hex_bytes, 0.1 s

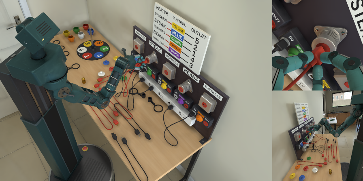R 49 995 1182, 73 41 54, 68 -45 -58, 16, tips 0 -17 153, 12 7 153, -16 9 153. Base. Camera 1308, 1 73 68, 100 -1 0

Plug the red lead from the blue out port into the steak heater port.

7F27F47E9800800800FEE8007F47F97D97EF7ED800800800800800800
